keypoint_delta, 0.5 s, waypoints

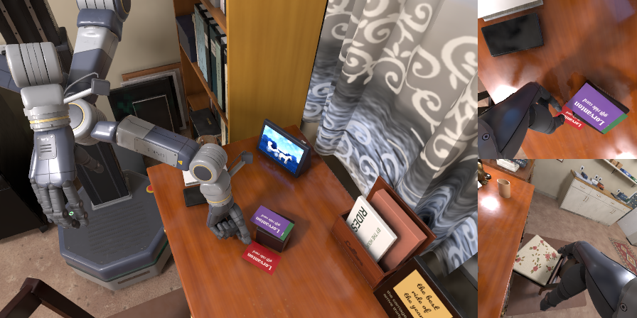R -269 516 354, 18 98 3, -1 4 -100, 96, tips 15 -12 123, 21 106 124, 4 106 125, -13 107 122, -28 104 102. L 26 760 387, 56 56 -61, 38 -83 -41, 0, tips 15 -36 124, 17 -58 125, 6 -44 63, -10 -42 57, -22 -42 51. Camera 794, 1 76 65, 100 -1 0

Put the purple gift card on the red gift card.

R500500500500500501500499501 L537427522487504491483515500t500506501i499495500m500502507r500502507l501504506
